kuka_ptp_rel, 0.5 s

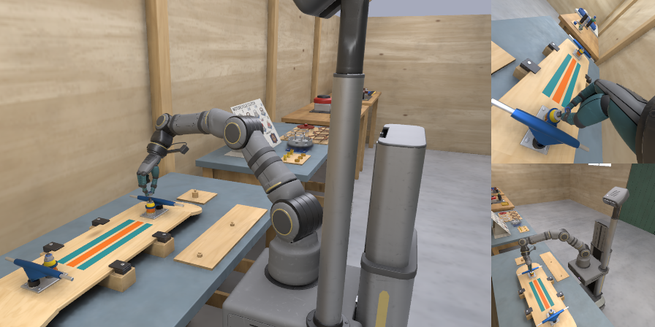R joints 25 40 10 61 30 84 -100, 544 -58 134, 0 0 -100, 19 98 0, 3, tips 14 28 105, 14 50 106, 5 38 53. Torso joints 444. Base. Camera -159 841 559, 37 -88 -29, -92 -39 1

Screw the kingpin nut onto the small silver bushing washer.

PTP_REL {A1 0.13, A2 0.66, A3 0.03, A4 1.14, A5 -0.02, A6 -1.46, A7 -1.04}
GRIP(0.0)
